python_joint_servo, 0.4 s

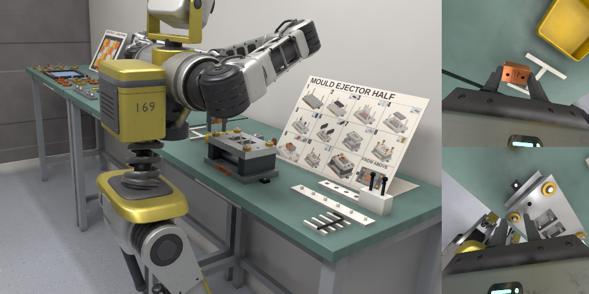R joints 110 -14 -101 98 -72 73 44, 254 137 121, 0 0 -100, 90 -44 0, 34. L joints 102 71 -112 92 -86 79 -50, 438 423 72, 0 0 -100, -93 -35 0, 51. Torso joints 422. Base. Camera -422 -959 488, 51 80 -32, 85 -52 4
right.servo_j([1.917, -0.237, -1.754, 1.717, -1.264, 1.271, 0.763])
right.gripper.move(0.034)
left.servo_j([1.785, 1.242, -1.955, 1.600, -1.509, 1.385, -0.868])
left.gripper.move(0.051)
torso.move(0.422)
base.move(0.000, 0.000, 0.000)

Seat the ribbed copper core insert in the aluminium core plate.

right.servo_j([1.958, -0.002, -1.729, 1.876, -1.239, 1.315, 0.690])
left.servo_j([1.898, 1.216, -1.941, 1.955, -1.488, 1.470, -0.585])
left.gripper.move(0.039)
